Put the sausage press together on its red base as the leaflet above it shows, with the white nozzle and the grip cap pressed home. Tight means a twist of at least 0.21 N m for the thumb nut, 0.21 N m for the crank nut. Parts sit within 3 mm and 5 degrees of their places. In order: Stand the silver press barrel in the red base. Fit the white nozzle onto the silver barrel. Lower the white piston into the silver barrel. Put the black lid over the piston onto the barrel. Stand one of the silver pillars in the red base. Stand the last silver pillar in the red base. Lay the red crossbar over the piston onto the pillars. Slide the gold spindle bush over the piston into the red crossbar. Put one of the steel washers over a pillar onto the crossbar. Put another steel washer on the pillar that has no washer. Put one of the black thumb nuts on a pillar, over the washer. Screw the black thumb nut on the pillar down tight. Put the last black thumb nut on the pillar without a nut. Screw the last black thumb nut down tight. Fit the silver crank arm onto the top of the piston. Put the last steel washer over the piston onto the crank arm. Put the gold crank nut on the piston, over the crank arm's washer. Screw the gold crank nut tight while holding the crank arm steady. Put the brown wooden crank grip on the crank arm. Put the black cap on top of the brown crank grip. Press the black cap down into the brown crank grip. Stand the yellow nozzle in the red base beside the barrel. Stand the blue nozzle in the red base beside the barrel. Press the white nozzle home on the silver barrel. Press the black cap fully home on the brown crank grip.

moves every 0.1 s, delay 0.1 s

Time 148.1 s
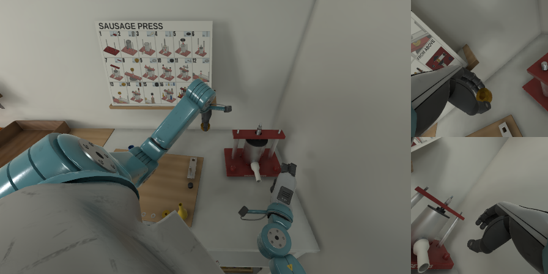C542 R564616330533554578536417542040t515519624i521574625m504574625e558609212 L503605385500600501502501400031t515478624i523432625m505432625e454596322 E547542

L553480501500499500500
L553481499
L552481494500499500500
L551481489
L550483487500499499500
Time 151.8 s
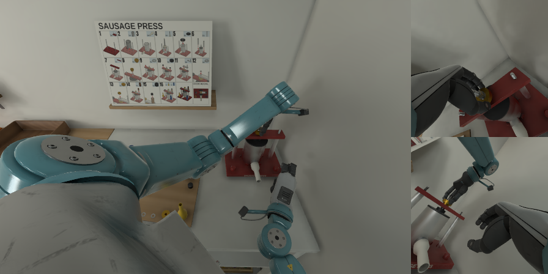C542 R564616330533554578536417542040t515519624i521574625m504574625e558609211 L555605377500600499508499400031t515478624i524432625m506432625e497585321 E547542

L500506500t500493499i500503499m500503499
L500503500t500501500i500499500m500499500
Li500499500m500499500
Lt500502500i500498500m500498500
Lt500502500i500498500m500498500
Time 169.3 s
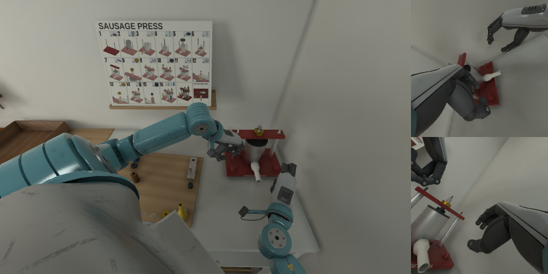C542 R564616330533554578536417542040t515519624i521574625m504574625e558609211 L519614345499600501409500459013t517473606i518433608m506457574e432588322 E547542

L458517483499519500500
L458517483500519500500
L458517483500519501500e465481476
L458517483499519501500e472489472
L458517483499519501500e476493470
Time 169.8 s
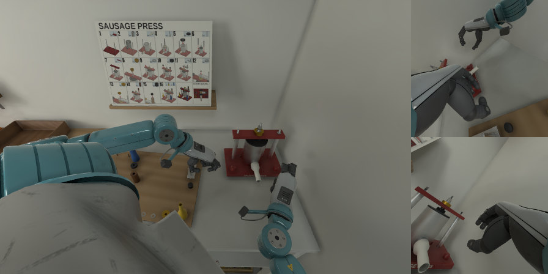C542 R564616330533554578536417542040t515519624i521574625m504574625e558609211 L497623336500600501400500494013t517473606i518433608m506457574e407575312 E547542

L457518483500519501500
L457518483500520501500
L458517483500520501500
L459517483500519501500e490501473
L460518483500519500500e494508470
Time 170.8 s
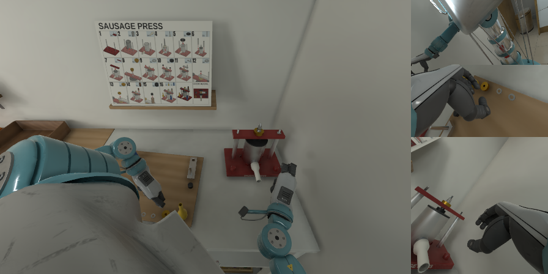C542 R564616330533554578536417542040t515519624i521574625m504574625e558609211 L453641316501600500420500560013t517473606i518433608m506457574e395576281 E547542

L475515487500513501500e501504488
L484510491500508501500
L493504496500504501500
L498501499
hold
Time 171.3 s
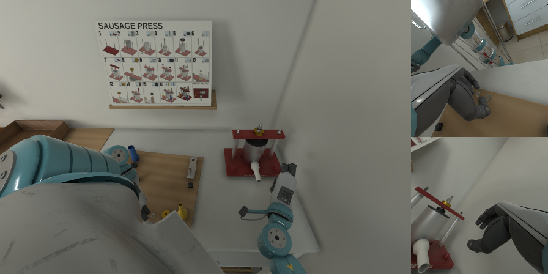C542 R564616330533554578536417542040t515519624i521574625m504574625e558609211 L444647311500600500431500573013t517473606i518433608m506457574e395577275 E547542

hold
L500508500
L501517500
L501519500
L501517500
L500510499
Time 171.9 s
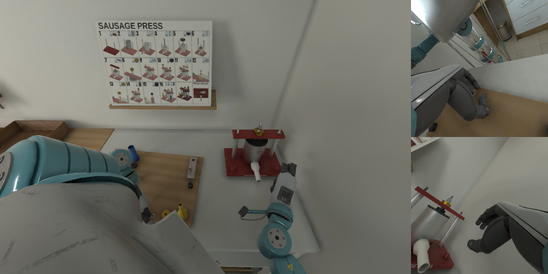C542 R564616330533554578536417542040t515519624i521574625m504574625e558609211 L444652311499600500431500573013t517473606i518433608m506457574e397579276 E547542

L500504500
hold
Lt500497500i500502501
Lt500495500i500504501
hold
L499501500500500500500i500504500
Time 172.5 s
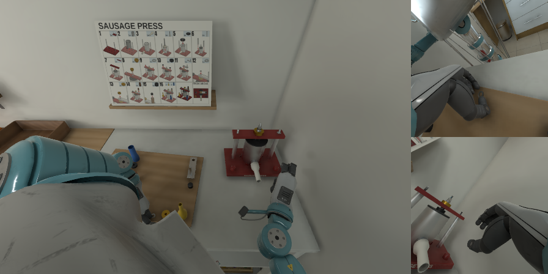C542 R564616330533554578536417542040t515519624i521574625m504574625e558609211 L444655311500600500431500573010t517471606i518435607m506457574e397580276 E547542

Li500504500
Lt500499500i500504500
Lt500498500i500504501
Lt500497500i500504501
Lt500497500i500504500
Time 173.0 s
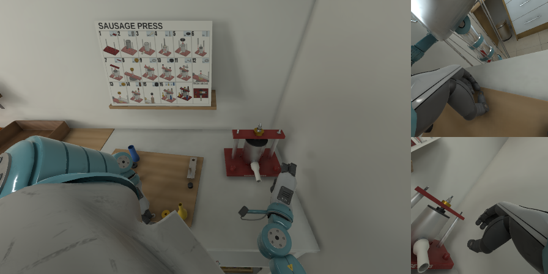C542 R564616330533554578536417542040t515519624i521574625m504574625e558609211 L444655311500600500431500573004t517467606i518440607m506457574e397580276 E547542

Lt500501500i500501500
Lt501499498i501502498m500500499
Lt501498498i501503498m500500497
Lt501497498
L499497500m500500497
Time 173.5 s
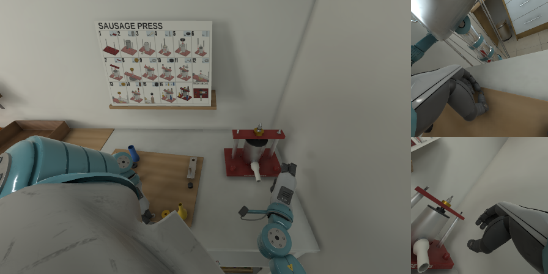C542 R564616330533554578536417542040t515519624i521574625m504574625e558609211 L444655311500600500431500573003t518467606i519441607m506457573e397580276 E547542

L499493500m500500497
L500491500m500500497
L501491500i500504499m500500497
L500494500
Lm500500497
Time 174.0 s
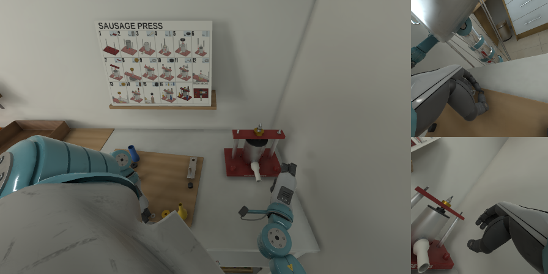C542 R564616330533554578536417542040t515519624i521574625m504574625e558609211 L444652311500600500431500573003t518466606i519441607m506457568e396579276 E547542

L500500500
Lt500498499i501503498m500499498
L501500501t499499500i500502499m500499500
L506497505m500499502
L514492510500498500500m500500502
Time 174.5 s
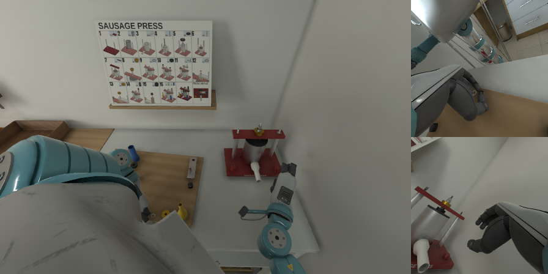C542 R564616330533554578536417542040t515519624i521574625m504574625e558609211 L444651311500600500431500573003t518467606i518441608m506456565e396579276 E547542

L525486518500497499500t500498499i501503499m500500502
L535481525500496499500
L540479530500495500500
L542477531500494500500
L542477531500494499500
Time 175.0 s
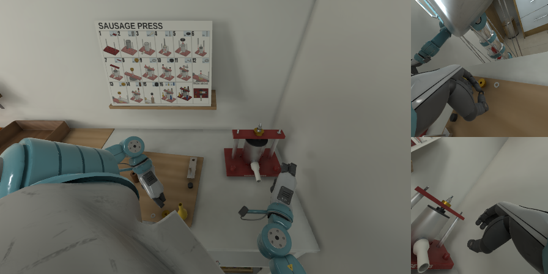C542 R564616330533554578536417542040t515519624i521574625m504574625e558609211 L458643322500600500427500569003t517467606i519441608m506456567e400582288 E547542

L542477531500494499500
L542477531500494499500
L543477531501495499500
L543477531501495499500
L542477531500494499500t500497499
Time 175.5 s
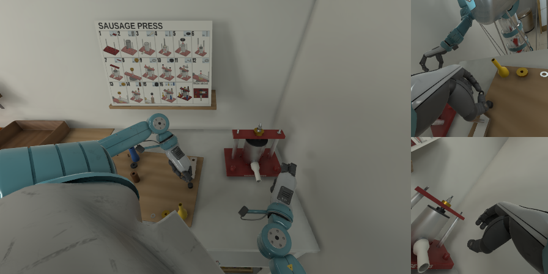C542 R564616330533554578536417542040t515519624i521574625m504574625e558609211 L481631338500600500420500561003t517467606i519441608m506456567e412583309 E547542

L542477531500494499500i500504498e536501531
L543477531501494499500t500496498m500500499
L543476531501494499500m500500498
L543476531501494498500
L543476531501495498500m500500498
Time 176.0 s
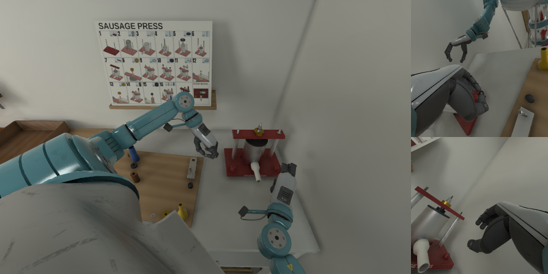C542 R564616330533554578536417542040t515519624i521574625m504574625e558609211 L503619355501600500414501552003t517467607i518442608m506456566e431583326 E547542

L543475531501495499500
L543475531501495499500
L541476530500494499500
L535482525501495499500
L527490520501496499500
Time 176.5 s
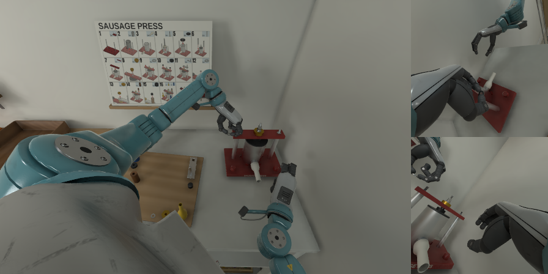C542 R564616330533554578536417542040t515519624i521574625m504574625e558609211 L526606372502600500410502543003t517467607i518442608m506456565e457577337 E547542

L516500512
L507506505501499500500
L502506501
hold
hold
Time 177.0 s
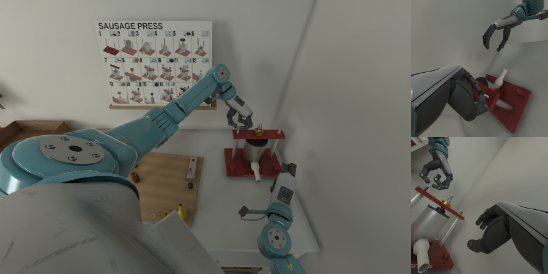C542 R564616330533554578536417542040t515519624i521574625m504574625e558609211 L534606378502600501408502540003t517467607i518442608m506456565e466574339 E547542

hold
L500501501500500501500
L501503501500499503500
L501505501
L501506500
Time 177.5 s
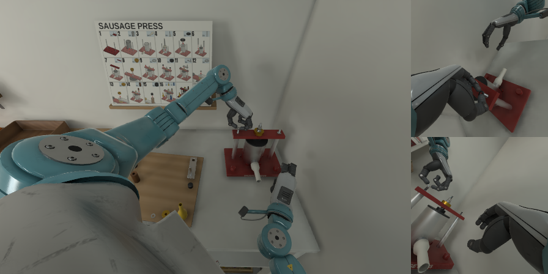C542 R564616330533554578536417542040t515519624i521574625m504574625e558609211 L534607378500600501408499539003t517467607i518442608m506456565e467574339 E547542

L500505500
hold
hold
hold
L500503500
L500506500
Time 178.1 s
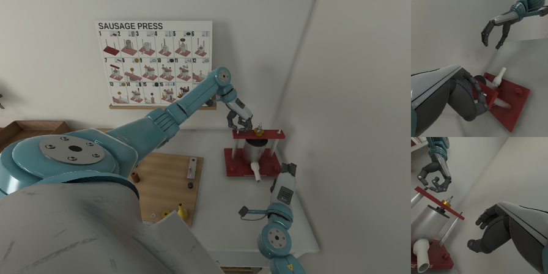C542 R564616330533554578536417542040t515519624i521574625m504574625e558609211 L534608378500600501408499539003t517467607i518442608m506456565e467574339 E547542

L500508500
L500507500t501497499i501503499
L500505500t500499500i500501500
Lt500501500i500499500
L500501500t500502500
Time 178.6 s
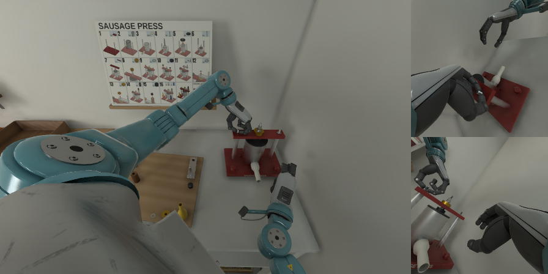C542 R564616330533554578536417542040t515519624i521574625m504574625e558609211 L534612378500600501408499539003t517467607i519442608m506456565e467575338 E547542

Lt500503500i500497500
Lt500506500i499492500m500501504
Lm500500506
Lt500503500m500500506
Lm500500506
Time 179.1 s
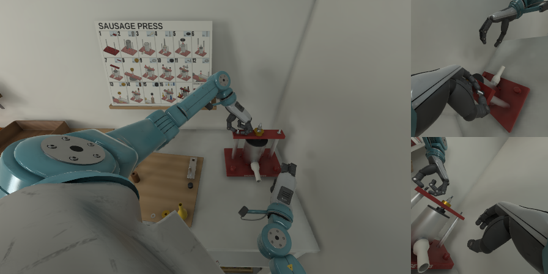C542 R564616330533554578536417542040t515519624i521574625m504574625e558609211 L534612378500600501408499539011t517472607i518435608m506457568e467575338 E547542

L500499500
L500494500
L500485500m500500501
L500472501
L501460501
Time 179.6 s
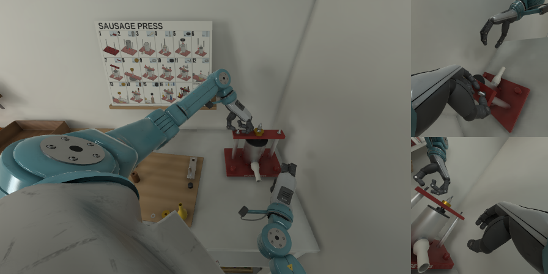C542 R564616330533554578536417542040t515519624i521574625m504574625e558609211 L534609378500600501408499539013t517473607i517433608m506457574e467574339 E547542

L500452500
L500449500
L500450500
L500455500
L500467500
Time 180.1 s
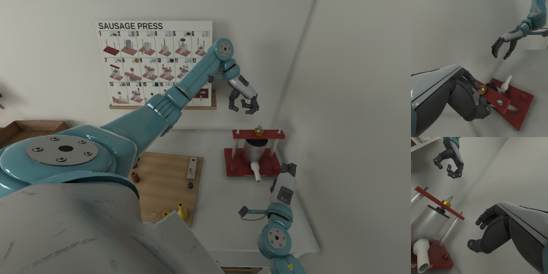C542 R564616330533554578536417542040t515519624i521574625m504574625e558609211 L534584378500600501408499539013t517473607i517433608m506457574e470564343 E547542

L500480500
L500491500
hold
hold
hold
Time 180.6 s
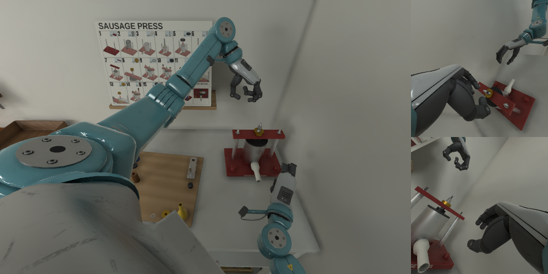C542 R564616330533554578536417542040t515519624i521574625m504574625e558609211 L534574378500600501408499539013t517473607i517433608m506457574e472559344 E547542

Lt500500501i500499502m500500501
Lt501506509i500491511m499499512
Lt501520517i501477517m499490532
Lt500531516i503467513m499462547
Lt498531508i506472505m501440539
Lt498522500i503487500m501453520
Lt498511498i504494499m501471503
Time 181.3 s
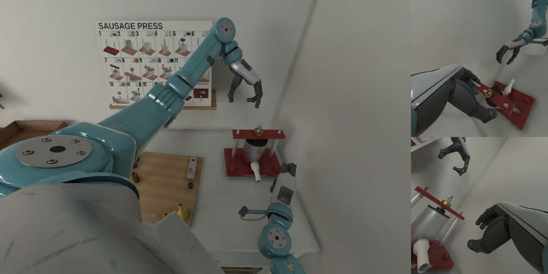C542 R564616330533554578536417542040t515519624i521574625m504574625e558609211 L534574378500600501408499539074t518501625i520400625m505426622e472559344 E547542

Lm501488499
Lt499502500
Lm500496500
Lt500495501i500504501m500501500
L496502499t500488501i500511501m500508500
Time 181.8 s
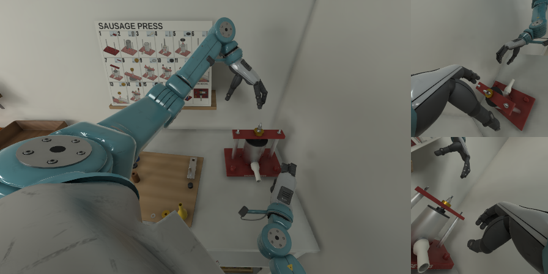C542 R564616330533554578536417542040t515519624i521574625m504574625e558609211 L534574378500600501408499539096t515513623i524394624m507394625e472559344 E547542

L489506498500499500500t500487501i500515501m500512500
L477514496500496500500t500488501i500513500m500512500
L465521494500494500500i500512500m500512500
L456525494500494500500i500512500m500512500
L453526494500494500500t500498498i500512500m500512500
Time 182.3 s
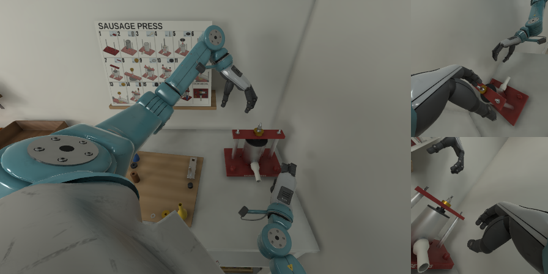C542 R564616330533554578536417542040t515519624i521574625m504574625e558609211 L527579377500600501406499535075t515498627i524410625m506406625e461566343 E547542

L453527495499493500500t500493499i500505500m500512500
L453528495499493500500t500490500i500505500m500505500
L453528496499493500500t500489500m500505500
L453528496499493501500t500499500i500502500m500501500
L453529496499493501500t500497500i500504500m500505500
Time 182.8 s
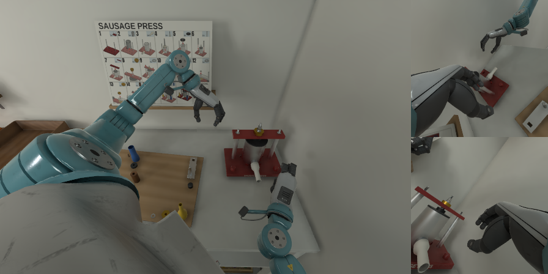C542 R564616330533554578536417542040t515519624i521574625m504574625e558609211 L500594373500600501402500522050t515487625i524423625m506422625e433573334 E547542

L453529496500493500500i500501500m500502500e468515470
L452529496500493500500t500495500m500501500e475518469
L452529495499493501500t500498500m500500499
L452528495499493501500t500495499i500502499m500502499
L452528496500493501500t500498500i500499500m500499500
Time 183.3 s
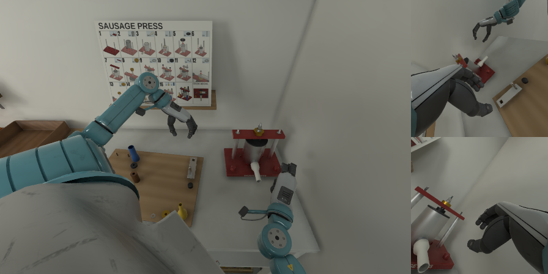C542 R564616330533554578536417542040t515519624i521574625m504574625e558609211 L475609371501600501400501509043t516483625i524425625m506425625e417581318 E547542

L452528496500493501500i500499500m500499501
L453528496499493501500
L453528496499493501500
L453528496500493501500
L453528496500493501500
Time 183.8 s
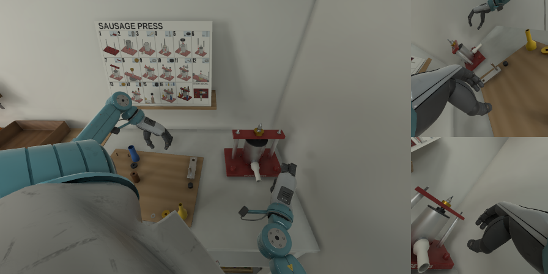C542 R564616330533554578536417542040t515519624i521574625m504574625e558609211 L449624369500600500400500496042t516482625i524425625m506425626e410586303 E547542

L453528495500492500500
L455527496500493500500
L457526496500494501500
L465520497500495501500
L476514498500496501500
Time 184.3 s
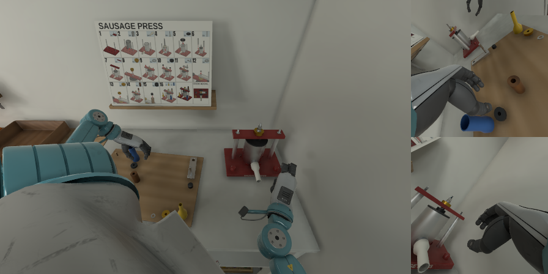C542 R564616330533554578536417542040t515519624i521574625m504574625e558609211 L425638366501600500401501483042t516482625i524425625m506425626e408588296 E547542

L487507499
hold
hold
hold
L501508500
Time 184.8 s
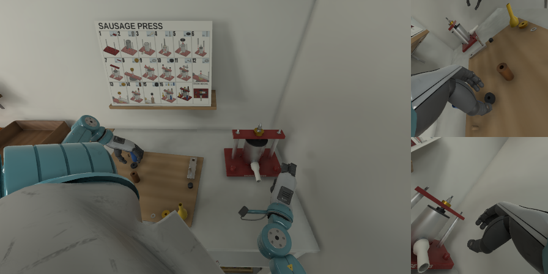C542 R564616330533554578536417542040t515519624i521574625m504574625e558609211 L418642365500600500402500480042t516482625i524425625m506425626e407587296 E547542

L501515500t500497500i500502500m500503500
L501518499t500491500i500508500m500509500
L501516500t500487500i500511500m500512500
L500510500t500488500i500511500m500513500
L500504500t500490500i500511500m500506500
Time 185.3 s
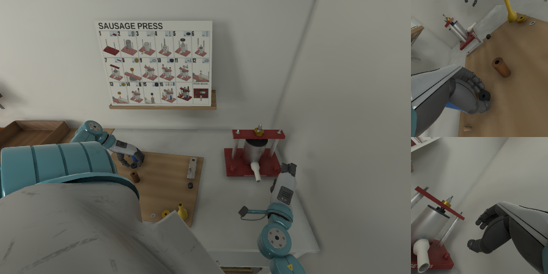C542 R564616330533554578536417542040t515519624i521574625m504574625e558609211 L418648365500600500402500480032t516477625i524429625m506430626e409589297 E547542

L500501500t500496499i500500499m500502499
Lt500488496i499502499m500505497
Lt501481492i498504497m499508495
L500500500t501480493i499507498m499510496
L500496500t501480494i499509498m499512496
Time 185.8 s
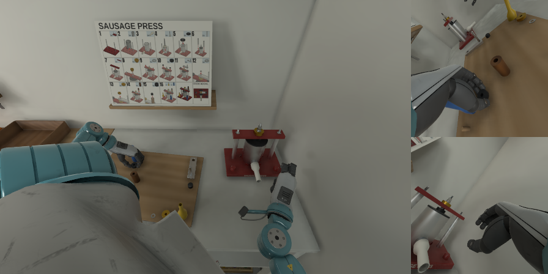C542 R564616330533554578536417542040t515519624i521574625m504574625e558609211 L418650365500600500402500480021t516471624i524435625m507434626e409589297 E547542

L500491500t500487497i499507499m500510497
L500488500
L500488500i499506498
L500493500m500509497
hold
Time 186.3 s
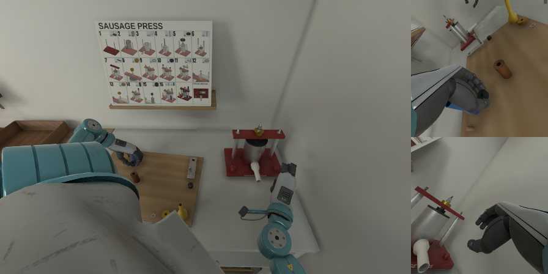C542 R564616330533554578536417542040t515519624i521574625m504574625e558609211 L418646365500600500402500480021t516471625i523436625m506435626e408588296 E547542

hold
L507497501500498500500
L516493502500495500500
L529488503500492500500
L539484504500490500500
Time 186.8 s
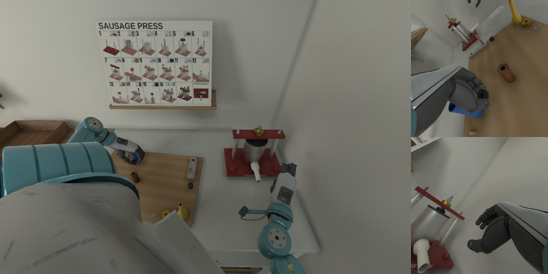C542 R564616330533554578536417542040t515519624i521574625m504574625e558609211 L421644366500600500403500476021t516471625i523436625m506435626e408589295 E547542

L546481504500489499500
L549480504500488499500
L550479505500487500500t501483495
L550479505500487500500t501481494i499507498m499510496
L550479505500487499500t501479493i499508498m499511495
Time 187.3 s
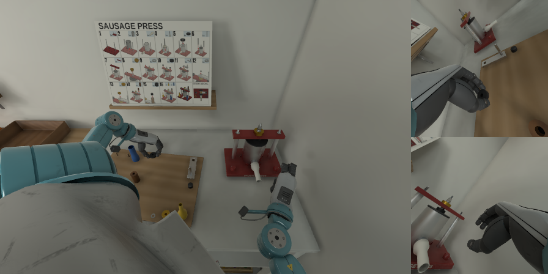C542 R564616330533554578536417542040t515519624i521574625m504574625e558609211 L445634368499600500410499457021t516471625i523436625m506435626e412594291 E547542

L550479505500487499500
L550479505500487499500t501480494
L550479505500487499500
L550479504500487499500e524506521
L550479504500487500500e528506524
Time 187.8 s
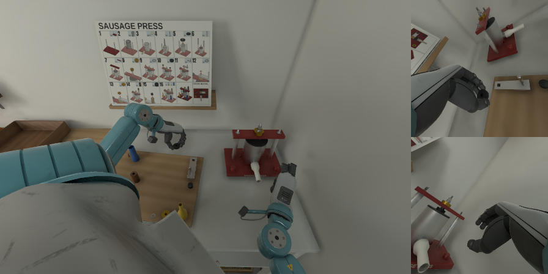C542 R564616330533554578536417542040t515519624i521574625m504574625e558609211 L472622371499600500423499437021t516471624i524436625m506435625e420597299 E547542

L549480505500487500500e531504526
L549480505500488499500
L550479505501488499500
L550479505501487500500
L550479504500487500500
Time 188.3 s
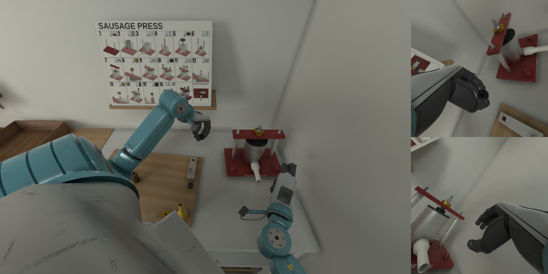C542 R564616330533554578536417542040t515519624i521574625m504574625e558609211 L498611374499600500439500420021t516471624i524436625m506435625e437598313 E547542

L550479504500488499500
L549479504500488499500
L547481504500488500500
L540487503500490500500
L531494502501492500500
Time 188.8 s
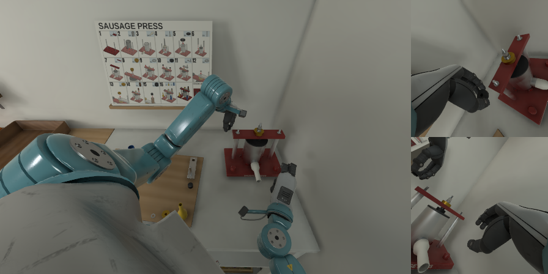C542 R564616330533554578536417542040t515519624i521574625m504574625e558609211 L524601377499600500460500408021t516471624i524436625m506435625e463594325 E547542

L517502501
L507508501500498499500t499486496i499505498m500508497
hold
L500503500
hold
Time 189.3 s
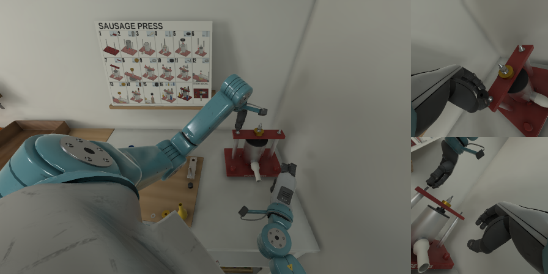C542 R564616330533554578536417542040t515519624i521574625m504574625e558609211 L533601377499600500467500405021t515471624i523435625m506435626e472593325 E547542

hold
L501500499501501501500
L502501499
L501502499501504501500
L500502499501508500500
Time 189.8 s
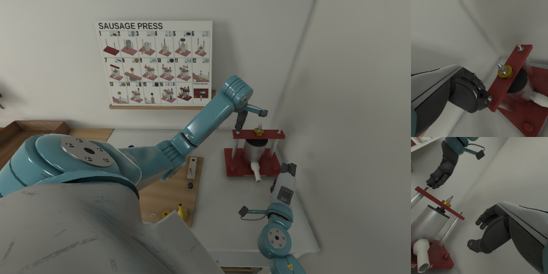C542 R564616330533554578536417542040t515519624i521574625m504574625e558609211 L534601377499600501467501406021t515471624i523435625m506435626e472593325 E547542

L499503500500512500500
L499504500500515500500
L500503500500513500500
L500502500500508500500t500485496m500510497
L500501501500504500500t500486496m500509497
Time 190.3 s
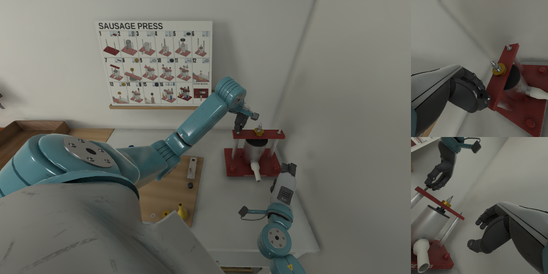C542 R564616330533554578536417542040t515519624i521574625m504574625e558609211 L534603377499600502448501415021t515471624i523436625m506435626e467593325 E547542

hold
hold
L500503501499500500500t500486496i500505499
L500506501498500499500t500488497i500504500m500508497
L500507501t500487496i499504499
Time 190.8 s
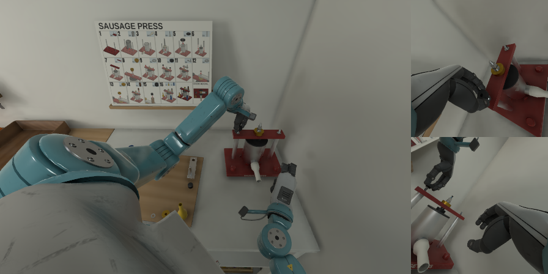C542 R564616330533554578536417542040t515519624i521574625m504574625e558609211 L533603377499600502445501417021t515471624i524436625m506435626e467593326 E547542

L499507501499503499500t500489497i499503499
L499504501499518500500m500507497
L499502501499534500500t500487496i500504499
L500502501500543500500t500485496m500508497
L500502501500545500500
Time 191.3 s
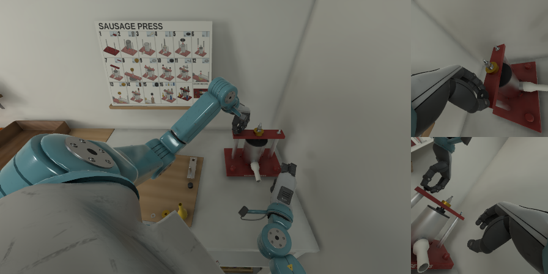C542 R564616330533554578536417542040t515519624i521574625m504574625e558609212 L533606377500600500431500428022t515472624i523436625m506435625e463592327 E547542

L500501501500545500500
L500501501499545499500e510481514
L500502501499545499500i499504499
L500501501500542500500t499489497i499503499m500506498
L500501501500528500500t500496500i500501500m500502500
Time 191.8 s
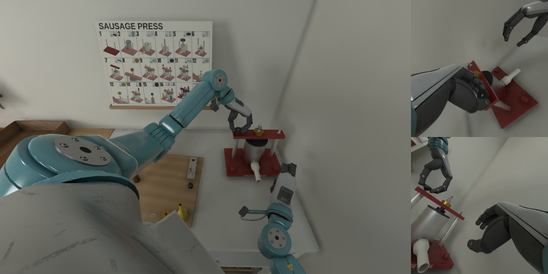C542 R564616330533554578536417542040t515519624i521574625m504574625e558609211 L533606377500600499400500508021t516472624i524436625m506435625e465582335 E547542

L501501501500509500500t500501500i500499500m500499500
L500501500500484500500t499501500i500499500
L500502500500465500500t499502500i500498500m500498500
L500501500500456500500t499502500i500497500m500497500
L500500500500455500500t500505500i500494500m500494500e487522484
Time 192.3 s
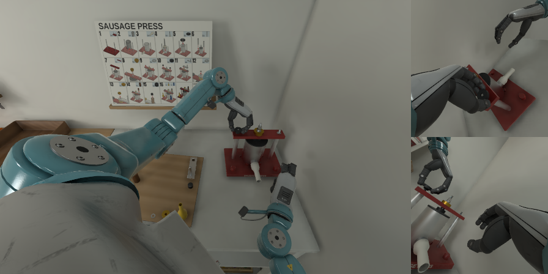C542 R564616330533554578536417542040t515519624i521574625m504574625e558609211 L533606377500600500400500507026t516474625i524434625m507433625e464582334 E547542

L500500500500455500500t500505500i500493500m500494500
L500500500500455500500t499504500i500495500
L500500500500454500500
L501500499500454500500
L501500500500454500500
